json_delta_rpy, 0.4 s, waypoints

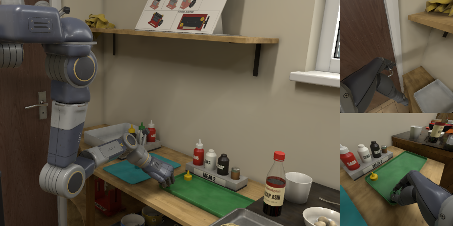R 488 -191 35, 53 20 -83, 34 -94 0, 0, tips 15 34 125, 17 55 126, 7 43 74, -10 40 66, -21 39 59. L 436 458 463, 47 -7 -88, -14 -99 0, 96, tips 15 12 123, 21 -106 124, 4 -106 125, -13 -107 122, -28 -104 102. Base. Camera -383 -975 602, 72 65 -25, 68 -73 5

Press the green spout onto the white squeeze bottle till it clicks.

{"right": {"position": {"x": 0.0, "y": -0.1, "z": 2.6}, "thumb": {"thumb_x": 1.0, "thumb_y": 11.3, "thumb_z": -3.9}, "index": {"index_x": 1.9, "index_y": -12.1, "index_z": -4.1}, "middle": {"middle_x": 0.0, "middle_y": 0.0, "middle_z": -3.0}, "ring": {"ring_x": 0.0, "ring_y": 0.0, "ring_z": -3.0}, "little": {"little_x": 0.0, "little_y": 0.0, "little_z": -3.0}}, "left": {"position": {"x": 0.2, "y": 0.0, "z": -0.1}}, "base": {"forward": 0.0, "left": -0.1, "turn_left": 0.0}}
